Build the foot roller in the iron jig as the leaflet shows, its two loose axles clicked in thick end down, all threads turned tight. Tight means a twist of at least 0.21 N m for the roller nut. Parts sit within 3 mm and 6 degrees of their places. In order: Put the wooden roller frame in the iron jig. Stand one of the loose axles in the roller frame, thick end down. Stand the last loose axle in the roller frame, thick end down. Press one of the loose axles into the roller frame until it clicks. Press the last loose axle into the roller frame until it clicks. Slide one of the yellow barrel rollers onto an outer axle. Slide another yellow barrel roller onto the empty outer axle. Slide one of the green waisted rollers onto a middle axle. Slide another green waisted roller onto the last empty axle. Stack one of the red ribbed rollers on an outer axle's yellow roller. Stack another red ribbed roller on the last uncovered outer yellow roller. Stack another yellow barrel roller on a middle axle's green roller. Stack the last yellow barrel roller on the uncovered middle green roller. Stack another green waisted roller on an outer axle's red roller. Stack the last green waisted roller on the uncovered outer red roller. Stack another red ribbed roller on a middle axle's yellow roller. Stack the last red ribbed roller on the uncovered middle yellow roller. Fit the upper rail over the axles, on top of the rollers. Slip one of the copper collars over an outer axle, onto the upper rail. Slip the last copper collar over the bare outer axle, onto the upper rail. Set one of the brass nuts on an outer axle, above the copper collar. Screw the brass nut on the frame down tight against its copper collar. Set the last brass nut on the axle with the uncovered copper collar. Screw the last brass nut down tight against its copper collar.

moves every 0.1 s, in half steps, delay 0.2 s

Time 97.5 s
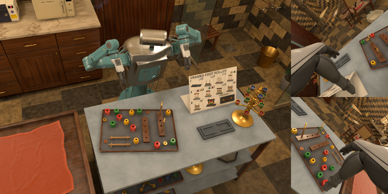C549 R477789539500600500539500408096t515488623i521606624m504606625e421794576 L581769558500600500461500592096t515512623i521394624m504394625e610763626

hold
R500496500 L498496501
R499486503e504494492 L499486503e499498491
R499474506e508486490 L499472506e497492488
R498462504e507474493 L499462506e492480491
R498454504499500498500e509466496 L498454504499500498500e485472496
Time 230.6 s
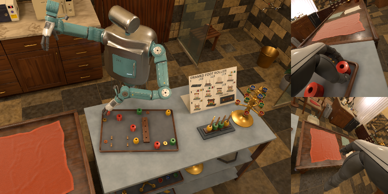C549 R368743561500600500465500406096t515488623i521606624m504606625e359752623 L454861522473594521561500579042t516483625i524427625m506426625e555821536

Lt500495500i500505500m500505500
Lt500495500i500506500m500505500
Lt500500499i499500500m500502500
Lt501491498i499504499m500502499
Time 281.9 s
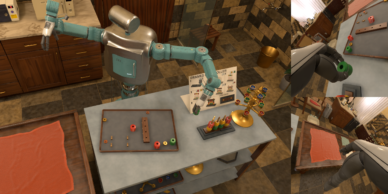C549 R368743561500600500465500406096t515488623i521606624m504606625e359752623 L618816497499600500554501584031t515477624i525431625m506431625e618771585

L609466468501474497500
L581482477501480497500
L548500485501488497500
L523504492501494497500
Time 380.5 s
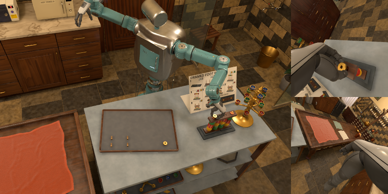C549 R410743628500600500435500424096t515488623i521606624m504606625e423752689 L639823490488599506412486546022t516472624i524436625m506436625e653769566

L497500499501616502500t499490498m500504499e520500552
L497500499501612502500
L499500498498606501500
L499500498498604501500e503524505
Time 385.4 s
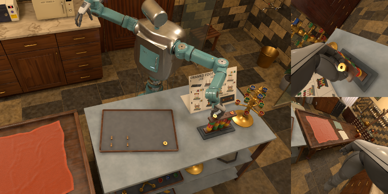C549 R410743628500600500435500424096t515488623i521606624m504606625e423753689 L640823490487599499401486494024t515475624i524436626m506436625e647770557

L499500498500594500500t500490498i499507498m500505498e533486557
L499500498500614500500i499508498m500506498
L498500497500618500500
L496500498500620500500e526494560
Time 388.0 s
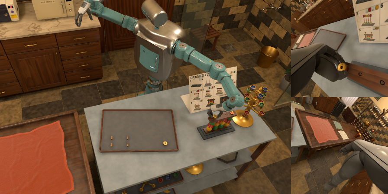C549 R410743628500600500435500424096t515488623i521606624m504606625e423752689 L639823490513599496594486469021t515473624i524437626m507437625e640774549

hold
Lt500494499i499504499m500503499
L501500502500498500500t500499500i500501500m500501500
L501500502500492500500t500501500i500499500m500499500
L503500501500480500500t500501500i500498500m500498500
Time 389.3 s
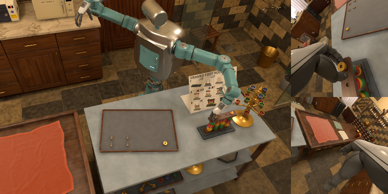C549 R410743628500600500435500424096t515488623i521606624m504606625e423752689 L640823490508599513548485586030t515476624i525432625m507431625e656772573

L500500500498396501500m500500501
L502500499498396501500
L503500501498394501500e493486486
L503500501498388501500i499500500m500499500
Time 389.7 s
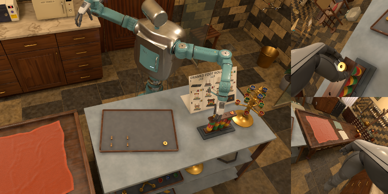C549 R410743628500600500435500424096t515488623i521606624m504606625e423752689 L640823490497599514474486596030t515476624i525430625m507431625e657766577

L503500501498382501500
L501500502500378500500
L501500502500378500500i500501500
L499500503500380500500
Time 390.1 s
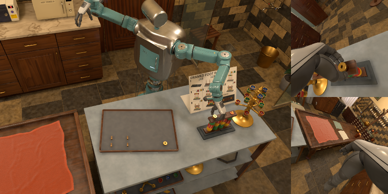C549 R410743628500600500435500424096t515488623i521606624m504606625e423753689 L640823490487599506411486542031t515476624i524430625m507430625e653766568

L499502503500398500500
L499502503502444499500
hold
hold
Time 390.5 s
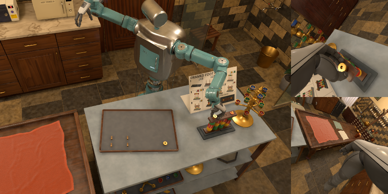C549 R410743628500600500435500424096t515488623i521606624m504606625e423753689 L640823490486599498402486487030t515476624i524431625m507430625e647770557

L498500501500500500500
hold
hold
hold
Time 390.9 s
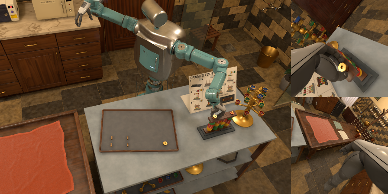C549 R410743628500600500435500424096t515488623i521606624m504606625e423753689 L640823490487599498402486486030t515476624i524431625m507430625e647770556

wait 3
L499500498t500495500i500503500m500505500
Li500504500
L499500498500502500500t500495500m500505500
L500500500500504500500t501500500i500504500m500505500
L500500500500508500500t501498499i499500500m500501499
L500500500500518500500t501494499i499501500m499502499
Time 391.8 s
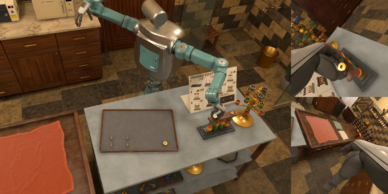C549 R410743628500600500435500424096t515488623i521606624m504606625e423753689 L639823490487599498402486488024t515473625i524434625m507435626e647770556

L499500498500554500500t501489497i499502499m499503498e519494528
L501500497500588500500t500488497i500505499m499505498
L501500497501604502500
L501500497501608502500
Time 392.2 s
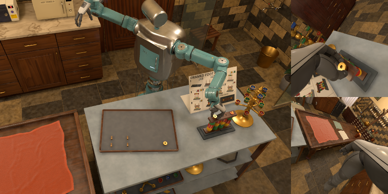C549 R410743628500600500435500424096t515488623i521606624m504606625e423753689 L639823490487599502402487515022t516471624i523434625m506435625e650768562

L499500498500610500500e526494557
L499500498498610501500t499490498
L499500498499606503500
L497500499500604500500
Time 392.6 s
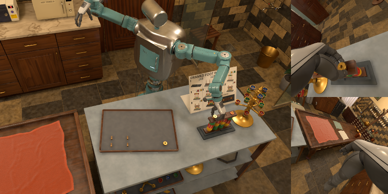C549 R410743628500600500435500424096t515488623i521606624m504606625e423752689 L639823490493599512443486581021t516471624i524434625m506435625e656766574

L496500498500604500500e504522507
L497500499500604500500
L497500499500606500500
L497500499500610500500
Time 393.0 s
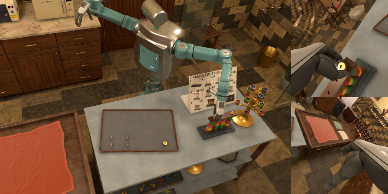C549 R410743628500600500435500424096t515488623i521606624m504606625e423753689 L639823490502599514515486598022t515471624i524435625m506435625e657769577

L496500501500610500500
L497500502500610500500
L497500502500612500500
L497500502501612497500
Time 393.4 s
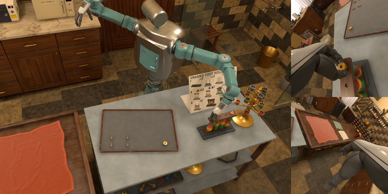C549 R410743628500600500435500424096t515488623i521606624m504606625e423753689 L639823490511599508581486558021t515471625i524435625m506435625e653773566

L497500502501610497500t499490497m501505499
L498500504502606499500
L498500504502574499500
L498500501502532499500
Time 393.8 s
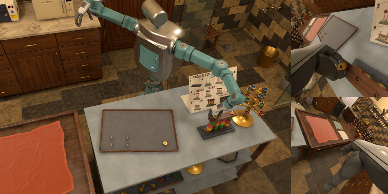C549 R410743628500600500435500424096t515488623i521606624m504606625e423753689 L639823490513599496597486482022t515472624i524435625m506435625e642774550

L498500501
hold
Lt498491498m500503499
Lt499496499i500501499m500501499
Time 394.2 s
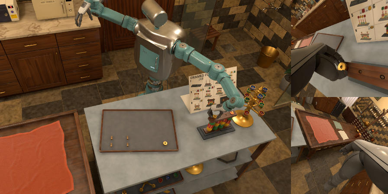C549 R410743628500600500435500424096t515488623i521606624m504606625e423752689 L639823490512599494590487459022t515472624i524435625m507436625e639774547

L498500501501498497500t500501500i500499500m500499500
L498500501501492497500i500498500
L500500500502484499500t500501500i500498500m500498500
L502500499502452499500t500501500i500497500m500497500
L502500499502416499500t500502500i500497500m500496500
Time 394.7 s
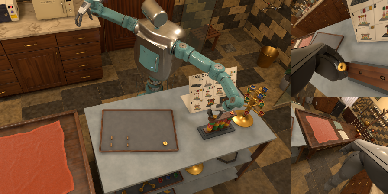C549 R410743628500600500435500424096t515488623i521606624m504606625e423753689 L639823490513599494592486463025t515474625i524434625m507435625e640774548

L502500499500394500500e559502578
L502500499500388500500m500498500
L502502499498386501500
L502500499498386501500
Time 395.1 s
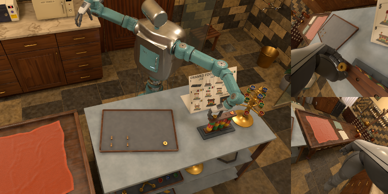C549 R410743628500600500435500424096t515488623i521606624m504606625e423752689 L639823490514599505593485533030t515476625i524431625m507431625e650774562

L502498499498390501500t500499500e527482562
L502500499498396501500
L502500499498398501500
L503498501500398500500e503470515
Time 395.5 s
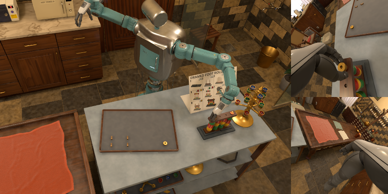C549 R410743628500600500435500424096t515488623i521606624m504606625e423753689 L639823490507599512548485586030t515476625i524431625m507431625e657770575

L503500501500396500500
L502500499498394501500
L502500499498392501500e489494473
L503500501498390501500
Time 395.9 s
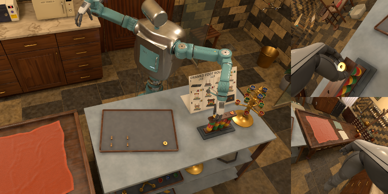C549 R410743628500600500435500424096t515488623i521606624m504606625e423752689 L639823490497599514476486596030t515475625i524431625m507431625e656764576

L503500501500388500500
L502500503500388500500
L499500503500388500500
L499502503500386500500
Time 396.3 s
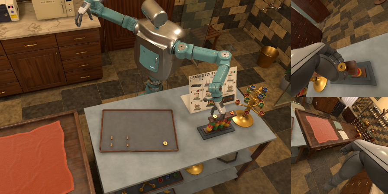C549 R410743628500600500435500424096t515488623i521606624m504606625e423752689 L640823490487599505409486540030t515475625i524431625m507431625e652766565

L499502503502404499500
L499502503502448499500
L498500501500484500500
hold
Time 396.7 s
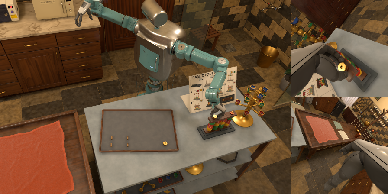C549 R410743628500600500435500424096t515488623i521606624m504606625e423752689 L639823490487599497403486479030t515475625i524431625m507431625e645770555

hold
Lt500494500i500504500m500505500
L501500497500502500500
Lt500494500i500504500m500505500
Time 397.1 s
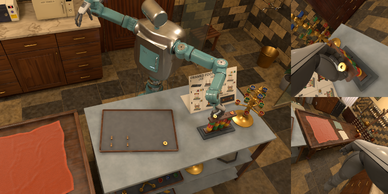C549 R410743628500600500435500424096t515488623i521606624m504606625e423752689 L639823490487599497404486476026t515474625i524432625m507433625e645770555

L502500499500504500500t500500499i500505500
L500500500500508500500t500497499i499500500
L500500500500518500500t501492498i499502500m499503499
L502500499500554500500t501487497i499502499m499504498e521492532
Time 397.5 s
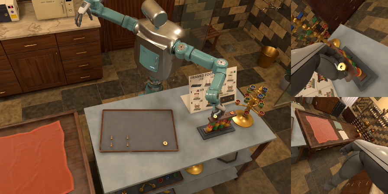C549 R410743628500600500435500424096t515488623i521606624m504606625e423752689 L639823490487599497403486479024t515474625i524435626m507435626e646770555

L502500499500588500500t501486497i499505499m500505498
L501500497500604500500t500489497
L501500497500608500500t500488497
L501500497500610500500e529486562
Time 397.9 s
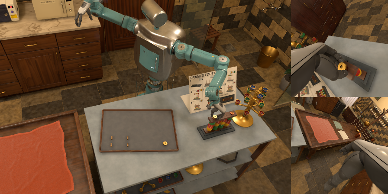C549 R410743628500600500435500424096t515488623i521606624m504606625e422753689 L639823490487599505407486533022t516471625i524435626m506435625e651766564

L499500498501610502500
L499502498501610502500
L499500498498608501500e513508534
L497500499498606501500
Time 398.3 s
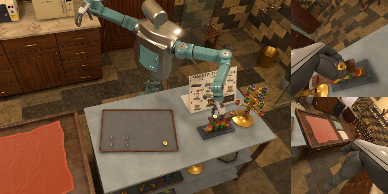C549 R410743628500600500435500424096t515488623i521606624m504606625e423752689 L639823490495599513460486590022t516472625i524435626m507435625e656764575

L499500498500602500500
L497502499500602500500
L497502499500604500500t498489497i500505498
L497500499500606500500
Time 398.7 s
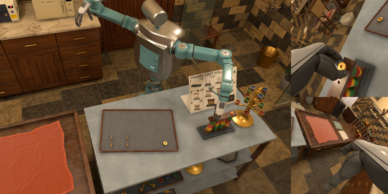C549 R410743628500600500435500424096t515488623i521606624m504606625e423752689 L639823490505599513534486593022t516472625i524435626m507435625e657768576

L497500499502608499500
L497502502502610499500
L498502504500610500500
L498500504500610500500
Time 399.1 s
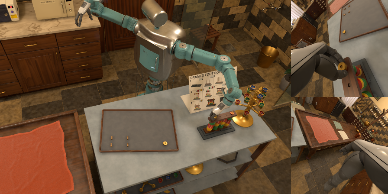C549 R410743628500600500435500424096t515488623i521606624m504606625e423752689 L639823490513599506590486542022t515472624i524435625m507435625e652773564

L499500503501610497500
L498500501501578497500
L498500501502534499500
L498500501
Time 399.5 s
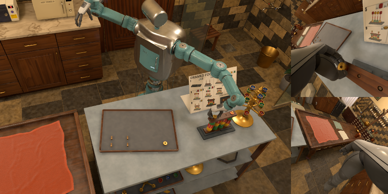C549 R410743628500600500435500424096t515488623i521606624m504606625e423753689 L639823490513599495595487470022t515472624i524435625m507435625e641774550

hold
Lt500490497i499504499
Lt500495499i499502500m500502499
Lt500501500i500499500m500499500
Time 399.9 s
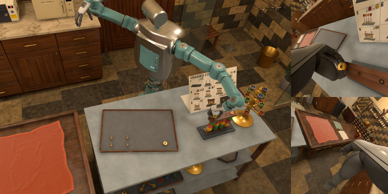C549 R410743628500600500435500424096t515488623i521606624m504606625e423752689 L639823490513599495594486469022t515472624i524435625m507435625e641774549

L500500500502494499500
L500500500502486499500t500501500i500498500m500498500
L500500500499456498500t500501500i500497500m500497500
L502500499499420498500t500502500i500497500m500497500e551502558
L502500499500398500500i500499500
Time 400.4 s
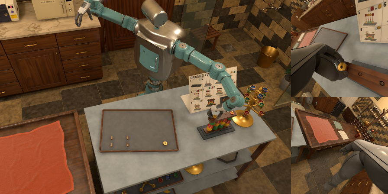C549 R410743628500600500435500424096t515488623i521606624m504606625e423752689 L639823490514599497596486477026t515474625i524433625m507434625e643774552

L501502497498392501500
L502500499498392501500
L503498498498392501500i500499500
L503498498498394501500
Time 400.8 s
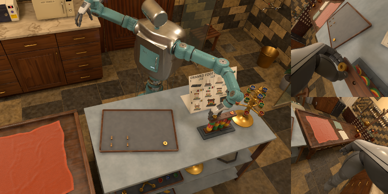C549 R410743628500600500435500424096t515488623i521606624m504606625e423752689 L639824490513599507586485548029t515476625i524432625m507431625e653773567

L502500499498396501500
L503500501498398501500e508470530
L503500501498400501500
L502500499498398501500
